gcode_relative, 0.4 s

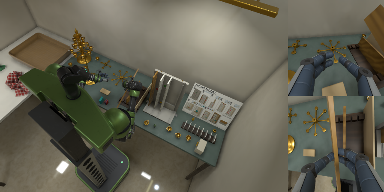R 527 99 997, 29 26 -92, 26 -95 -19, 3, tips 0 -11 145, 12 10 146, -12 9 146. L 519 337 973, 85 -14 -52, -14 -99 3, 13, tips 0 15 146, 12 -14 146, -12 -14 146. Base. Camera -175 -521 2276, 47 30 -83, 61 -79 6

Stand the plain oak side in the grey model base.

T1 G91 G1 X-38.0 Y-76.4 Z33.3 A7.7 B-18.0 C1.4 S0.0
T2 G91 G1 X0.3 Y-0.3 Z0.0 A0.0 B0.0 C0.0 S13.0
